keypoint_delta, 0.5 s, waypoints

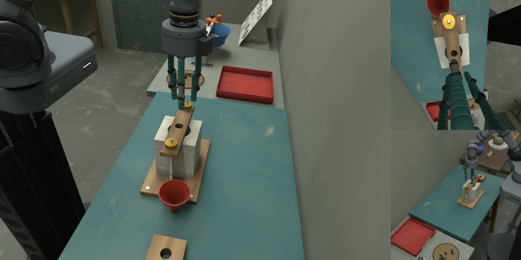R -14 396 619, 1 100 0, -91 1 -40, 46. Base. Camera 628, 3 63 77, 100 -5 0

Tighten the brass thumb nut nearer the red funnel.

R481502402443500537553499459 B500500500
